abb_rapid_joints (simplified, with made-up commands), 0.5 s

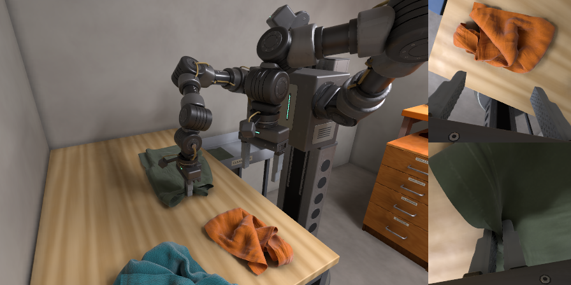R joints 104 -11 -123 79 -62 20 1, 520 14 818, 0 -9 -100, -1 -100 9, 9. L joints 137 40 -123 123 -71 30 2, 436 291 1022, 0 0 -100, 25 -97 0, 80. Torso joints 648. Base. Camera 794 694 1320, -45 -80 -39, -87 49 0
T_ROB_R: MoveAbsJ [104.2,-11.4,-123.0,79.0,-62.2,20.2,0.8], v10, fine, tool0;
T_ROB_R: g_MoveTo 9.3;
T_ROB_L: MoveAbsJ [137.3,39.9,-122.6,122.8,-71.4,29.6,1.9], v10, fine, tool0;
T_ROB_L: g_MoveTo 80.1;
Set_torso [647.5];
Set_base [0.0,0.0,0.0];

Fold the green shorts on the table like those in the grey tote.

T_ROB_R: MoveAbsJ [103.9,-10.6,-123.1,79.8,-61.9,19.5,0.7], v20, fine, tool0;
T_ROB_R: g_MoveTo 4.2;
T_ROB_L: MoveAbsJ [137.3,39.8,-122.7,122.5,-71.4,29.7,1.7], v10, fine, tool0;
Set_base [0.1,0.0,0.0];
